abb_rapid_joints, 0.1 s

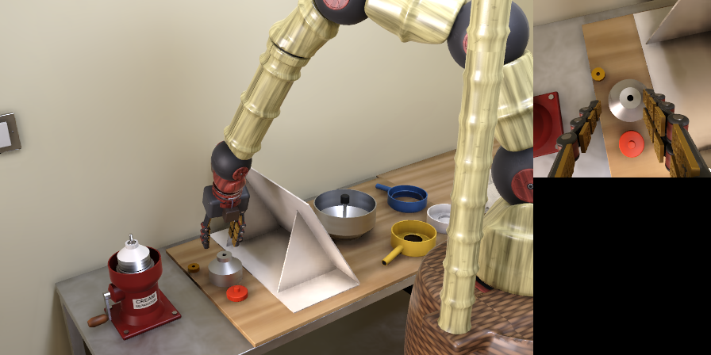R joints -37 25 39 86 -63 19 -80, 602 332 923, 44 -2 -90, -6 -100 0, 56. Torso joints 319. Camera -569 737 1656, 82 -37 -43, -43 -90 -3
MoveAbsJ [-37.0,24.9,39.4,85.8,-63.3,18.7,-80.5], vmax, fine, tool0;
g_MoveTo 56.2;
Set_torso [319.1];

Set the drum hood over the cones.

MoveAbsJ [-36.3,22.1,45.5,83.7,-71.3,17.9,-74.6], vmax, fine, tool0;
